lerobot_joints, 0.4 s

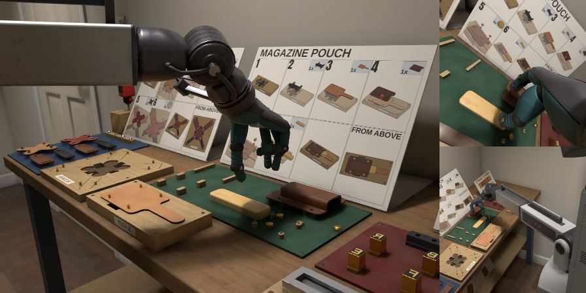R joints 21 85 224 21 -54 -35, 812 -223 72, 0 1 -100, 99 11 0, 60, tips 15 9 122, 24 85 123, 6 85 123, -9 31 78, -18 32 70. Torso joints 638. Base. Camera 385 -740 306, 54 80 -28, 82 -57 -6
{"j1.pos": 21.1, "j2.pos": 85.1, "j3.pos": 223.7, "j4.pos": 20.9, "j5.pos": -53.6, "j6.pos": -35.2, "grip.pos": 65, "thumb_x.pos": 15.3, "thumb_y.pos": 9.3, "thumb_z.pos": 122.1, "index_x.pos": 23.6, "index_y.pos": 84.5, "index_z.pos": 123.0, "middle_x.pos": 6.1, "middle_y.pos": 84.9, "middle_z.pos": 122.8, "ring_x.pos": -8.5, "ring_y.pos": 31.4, "ring_z.pos": 78.1, "little_x.pos": -17.8, "little_y.pos": 32.0, "little_z.pos": 69.7, "t1.pos": 638.0, "forward.pos": 0.0, "left.pos": 0.0, "turn_left.pos": 0.0}

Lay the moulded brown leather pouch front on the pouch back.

{"j1.pos": 22.7, "j2.pos": 84.8, "j3.pos": 299.1, "j4.pos": 22.1, "j5.pos": -53.5, "j6.pos": -37.3, "grip.pos": 67, "thumb_x.pos": 15.3, "thumb_y.pos": 8.3, "thumb_z.pos": 122.1, "index_x.pos": 23.6, "index_y.pos": 86.5, "index_z.pos": 123.0, "middle_x.pos": 6.1, "middle_y.pos": 85.3, "middle_z.pos": 123.0, "ring_x.pos": -8.5, "ring_y.pos": 31.5, "ring_z.pos": 77.5, "little_x.pos": -17.9, "little_y.pos": 32.0, "little_z.pos": 71.1, "t1.pos": 637.9, "forward.pos": 0.0, "left.pos": 0.0, "turn_left.pos": 0.0}
